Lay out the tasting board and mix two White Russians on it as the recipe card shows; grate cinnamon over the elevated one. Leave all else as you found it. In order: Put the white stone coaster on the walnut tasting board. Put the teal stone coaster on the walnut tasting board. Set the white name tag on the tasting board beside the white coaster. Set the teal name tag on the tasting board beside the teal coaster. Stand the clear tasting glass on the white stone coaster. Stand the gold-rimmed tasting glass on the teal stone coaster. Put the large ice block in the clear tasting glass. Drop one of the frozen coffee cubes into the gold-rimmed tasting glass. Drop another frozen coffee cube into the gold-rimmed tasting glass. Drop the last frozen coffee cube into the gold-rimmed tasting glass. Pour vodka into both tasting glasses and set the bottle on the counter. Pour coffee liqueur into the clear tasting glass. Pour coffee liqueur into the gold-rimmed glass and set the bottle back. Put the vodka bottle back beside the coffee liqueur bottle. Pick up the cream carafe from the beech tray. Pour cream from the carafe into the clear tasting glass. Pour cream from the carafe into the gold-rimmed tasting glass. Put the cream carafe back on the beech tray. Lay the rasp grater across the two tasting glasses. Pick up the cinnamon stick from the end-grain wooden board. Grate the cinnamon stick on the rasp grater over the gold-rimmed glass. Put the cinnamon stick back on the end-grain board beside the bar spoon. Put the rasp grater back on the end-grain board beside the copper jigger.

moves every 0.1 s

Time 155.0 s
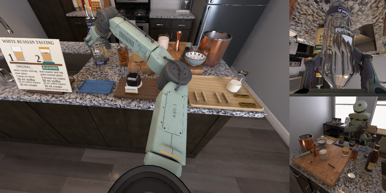C545 R429562426443560556429499429080e524558333 E505545

R529498532500507500500
R525499531501506500500
R520500527501504500500
R514500523500503500500
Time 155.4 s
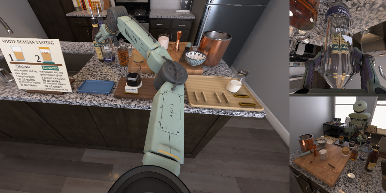C545 R437563438447560560425500434080e521559334 E505545

R511500520
R507501516
R506503514501501500500
R503505510
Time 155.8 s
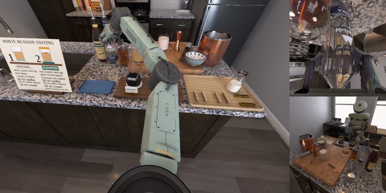C545 R441564445448560561424500435080e516560335 E505545

R503505507
R501504503
R501502501
R500501499
